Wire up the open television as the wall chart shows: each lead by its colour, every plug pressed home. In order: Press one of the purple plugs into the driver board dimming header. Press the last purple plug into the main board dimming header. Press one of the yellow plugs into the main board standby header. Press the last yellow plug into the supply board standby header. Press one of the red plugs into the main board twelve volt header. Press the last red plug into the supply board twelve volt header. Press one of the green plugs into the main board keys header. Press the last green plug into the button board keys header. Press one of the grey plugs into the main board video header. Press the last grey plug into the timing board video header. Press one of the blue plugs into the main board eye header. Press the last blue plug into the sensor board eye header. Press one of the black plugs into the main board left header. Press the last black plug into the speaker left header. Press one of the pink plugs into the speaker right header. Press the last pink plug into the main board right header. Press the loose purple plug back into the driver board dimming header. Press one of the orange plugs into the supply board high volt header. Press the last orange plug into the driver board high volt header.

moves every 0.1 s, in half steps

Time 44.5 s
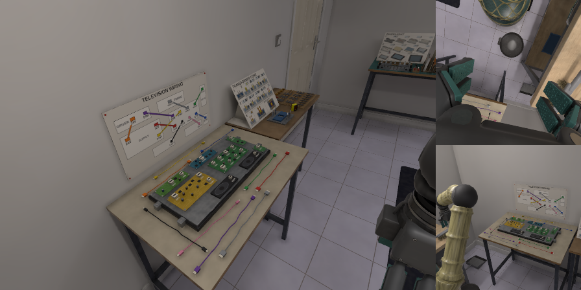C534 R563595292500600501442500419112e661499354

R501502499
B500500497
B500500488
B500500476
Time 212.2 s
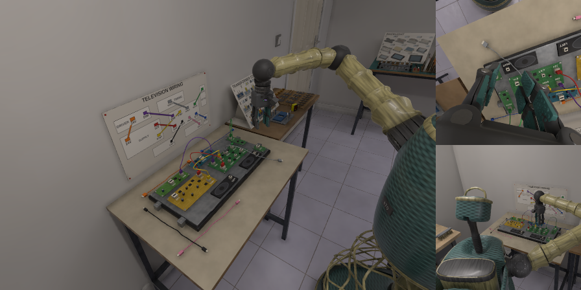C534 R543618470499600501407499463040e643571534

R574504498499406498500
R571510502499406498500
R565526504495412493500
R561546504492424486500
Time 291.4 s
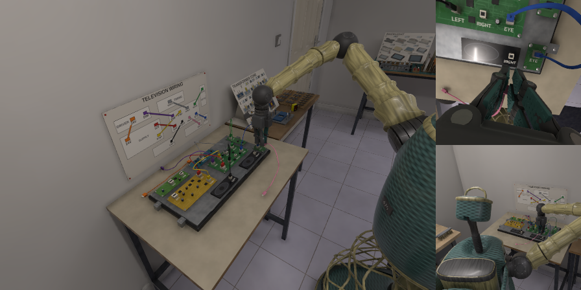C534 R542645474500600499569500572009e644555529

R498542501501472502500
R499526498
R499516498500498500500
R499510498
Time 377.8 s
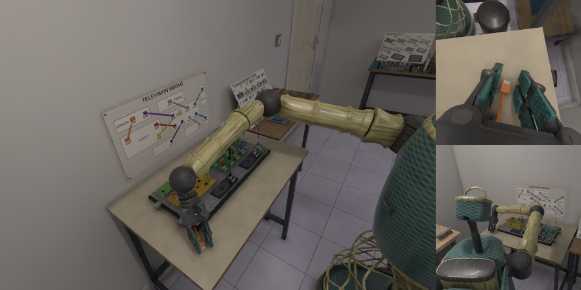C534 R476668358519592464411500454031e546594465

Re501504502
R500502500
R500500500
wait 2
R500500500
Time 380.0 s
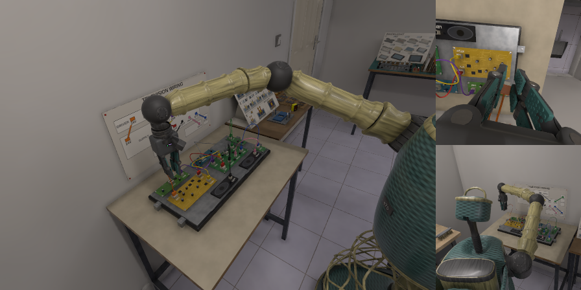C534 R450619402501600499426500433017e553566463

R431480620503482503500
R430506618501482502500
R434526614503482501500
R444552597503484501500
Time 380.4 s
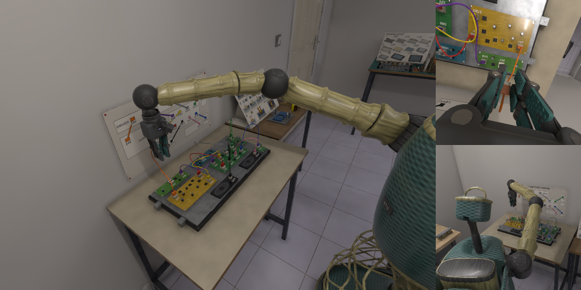C534 R435621427501600499435500424017e550573462

R457574576503486501500
R472594550
R485602526501496502507
R496598511
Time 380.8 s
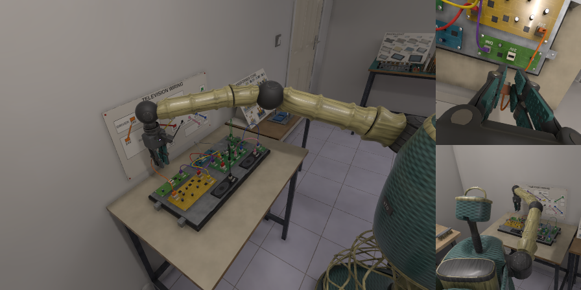C534 R430641436501600500440500420017e547584462

R500582504501498502500
R500556500
R502534499
R501514497
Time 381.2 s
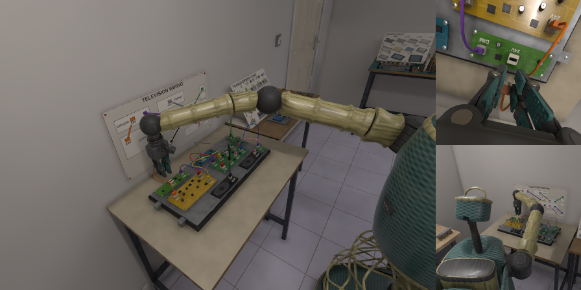C534 R430652436500600500440500420017e547590465

hold
hold
hold
R510510493
R520520487e508494518
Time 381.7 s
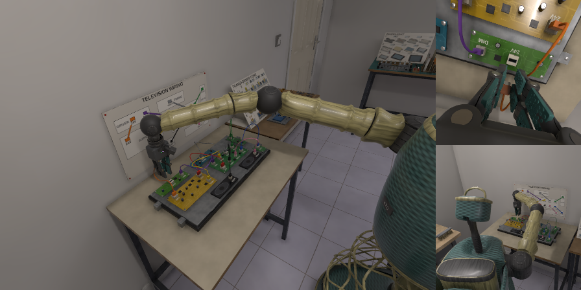C534 R430653436500600500440500420017e547591466

R523524483
R521522484
R515516489
R508510494
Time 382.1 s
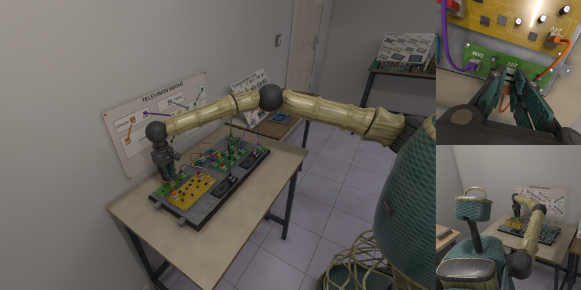C534 R435658432500600500440500420017e549590469

R508500494
R509494492
R508490494
R510492493
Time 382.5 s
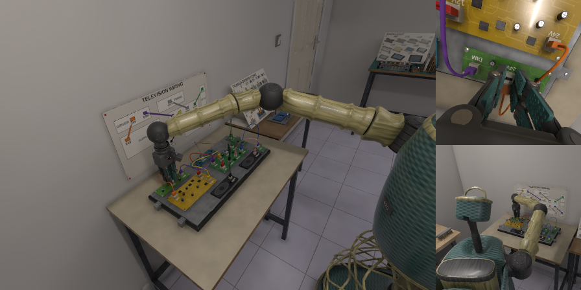C534 R436658432499600500440500420018e550589471

R509494491
R508496492
R507498495
hold
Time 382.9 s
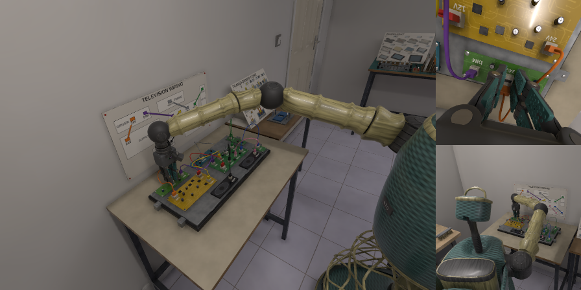C534 R437657431499600500440500420018e551588472

hold
hold
R505500496
R506498493499500498490
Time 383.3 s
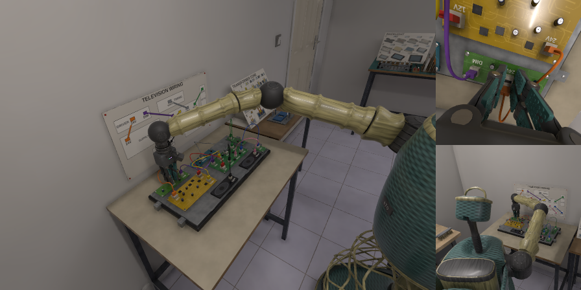C534 R438657430499600500440500420018e551588472

R506490493
R505480496
R509480491
R513490490
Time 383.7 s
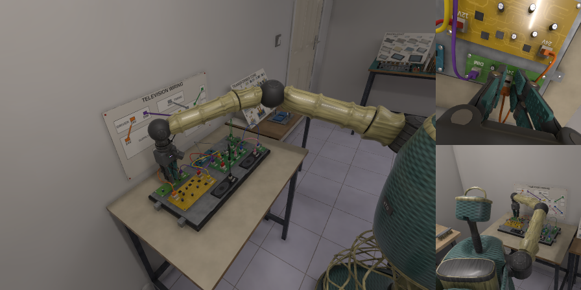C534 R439654429500600500440500420017e551587472

R509502492
R507504495
R503502497
hold
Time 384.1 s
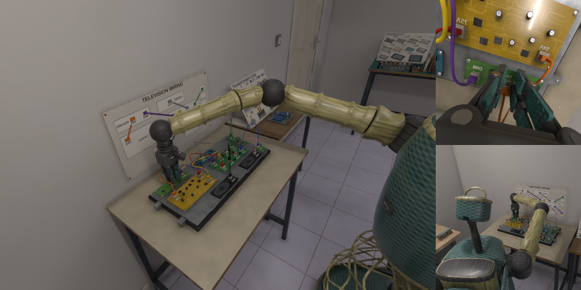C534 R441655428500600500440500420017e552586473

hold
hold
R500506500504500498500
R499514498505500498500
R500520500498500501500
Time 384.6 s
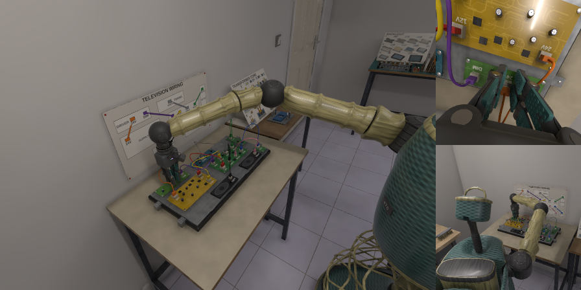C534 R440656428501600502440502420017e551587472

R503522501492500506500
R503522503495500502500
R500520500500500496500
R499516498504500494500
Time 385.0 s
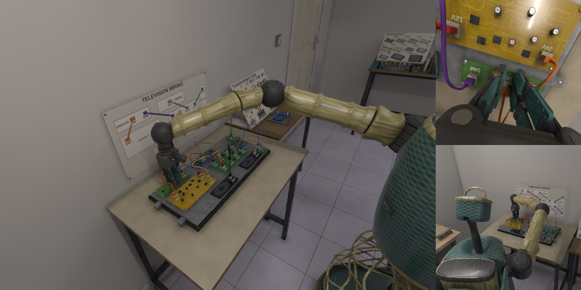C534 R440658428499600500440500420017e552588474

hold
hold
R500504500
R500498500
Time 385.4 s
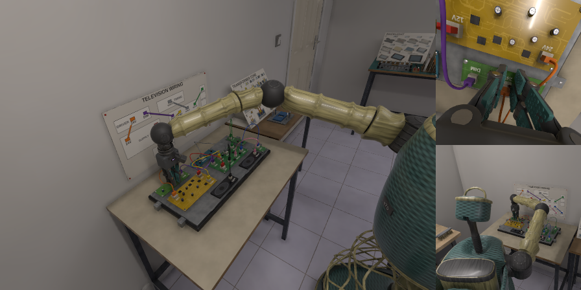C534 R440658428500600501440500420017e552587473

R500496500
hold
hold
R500498500500500500510
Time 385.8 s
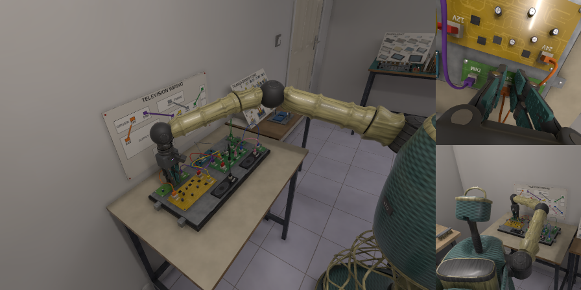C534 R440658428500600500440500420017e551588473

hold
R502498499
hold
R504490498
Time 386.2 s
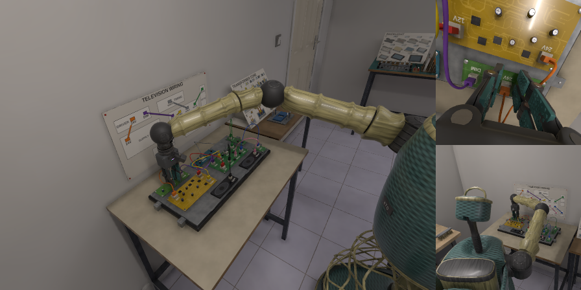C534 R441657428500600500440500420027e552587473

R508474494
R521456488
R538444483
R545436482
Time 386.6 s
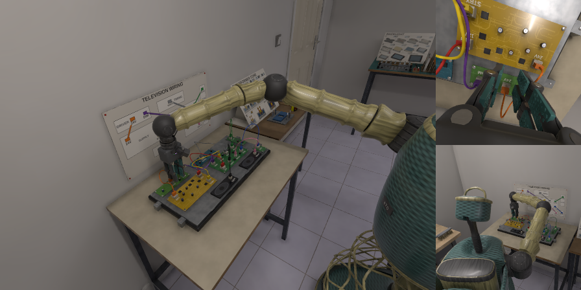C534 R447647426500600500440500420027e555582476

R543430483
R533420485
R521406488
R514400492
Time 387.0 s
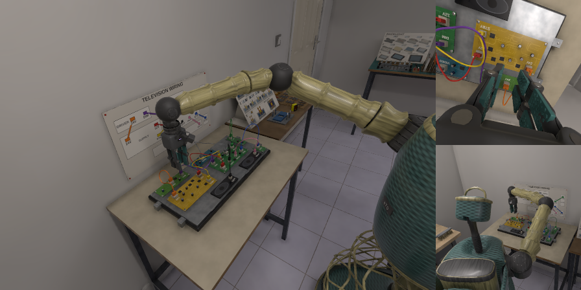C534 R453629423500600500440500420027e560572479

R515400494
R526408495500500500540
R545422498500500500540
R566442501500500500540
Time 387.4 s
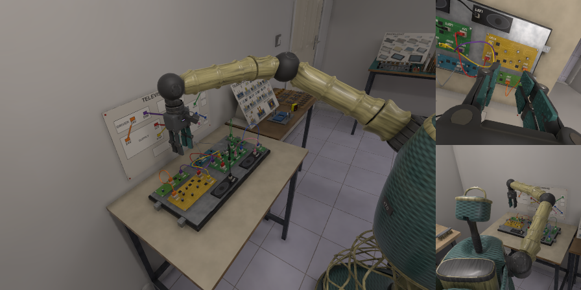C534 R461610422499600500440500420051e565563481

R584462502499500498540
R596476504499500498540
R603482505499500498533
R606482508
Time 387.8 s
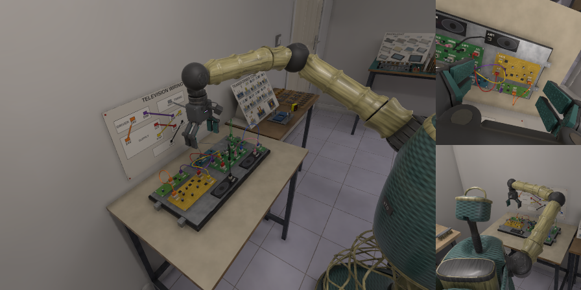C534 R482605423499600500440500420112e578557493

R608484507
R607484505
R607484505
R605484506
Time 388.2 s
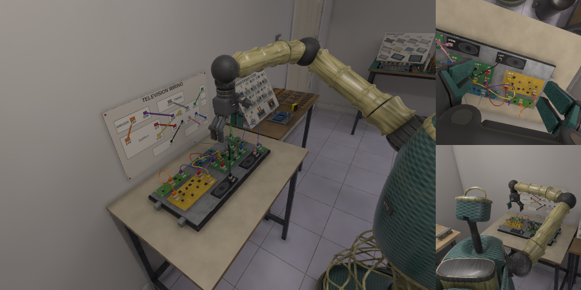C534 R506602425499600500440500420112e593554505

R601484506
R583488505
R560492502
R533496501
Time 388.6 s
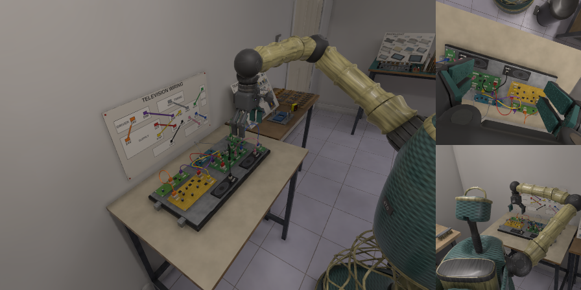C534 R522599426499600500440500420112e604554513

R513500499
R504500498
hold
hold
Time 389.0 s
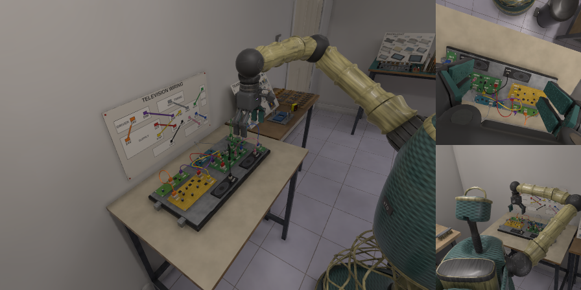C534 R523599426500600500440500420112e605554513

hold
hold
hold
hold
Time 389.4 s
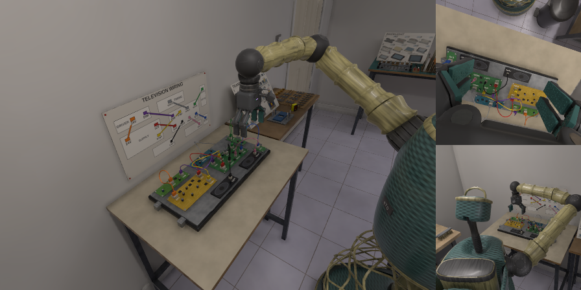C534 R523599426500600500440500420112e605554513

hold
hold
hold
hold
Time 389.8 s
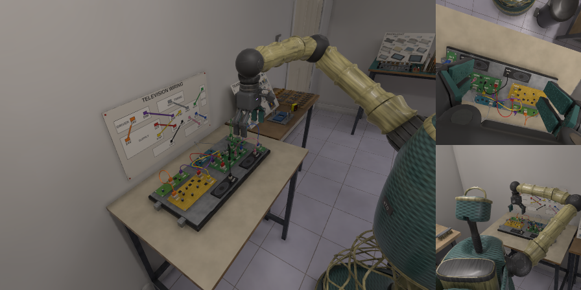C534 R523599426500600500440500420112e605554513

done
